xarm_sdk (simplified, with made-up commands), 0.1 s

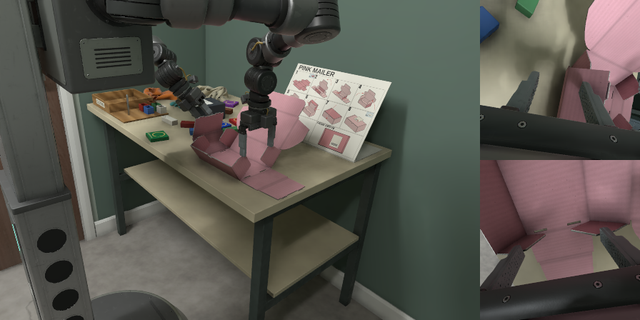R 482 -127 92, 2 0 -100, 100 5 2, 108. L 489 155 102, 52 -36 -77, 4 -89 45, 58. Base. Camera -215 -874 521, 58 69 -42, 77 -63 3
right.set_servo_cartesian([481.6, -127.5, 92.0, 179.1, -0.1, 92.7])
right.set_gripper_position(837)
left.set_servo_cartesian([489.4, 155.2, 102.1, 149.9, -26.6, 17.4])
left.set_gripper_position(448)
base.move(0.0, 0.0, 0.0)

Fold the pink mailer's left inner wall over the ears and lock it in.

right.set_servo_cartesian([480.7, -129.3, 85.3, 179.0, 0.0, 92.7])
right.set_gripper_position(842)
left.set_servo_cartesian([493.7, 118.3, 101.7, 147.6, -29.2, 20.2])
left.set_gripper_position(449)
